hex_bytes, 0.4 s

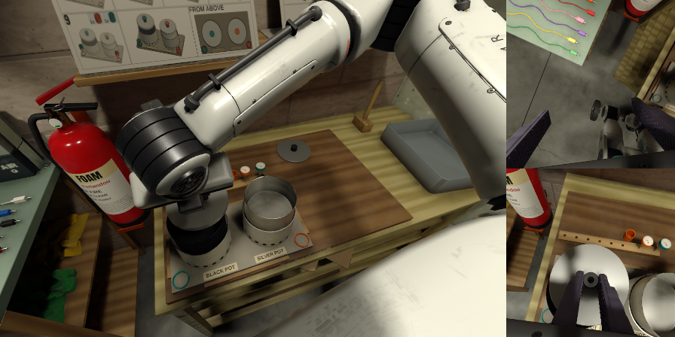R -118 357 256, -15 88 45, 94 0 33, 23. L -446 171 13, 0 100 0, 63 0 78, 128. Base. Head -26 47. Camera 1328, 0 73 68, 100 0 0

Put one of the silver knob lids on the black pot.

73D78283B800800800DD5800800800800800800000800800800800800
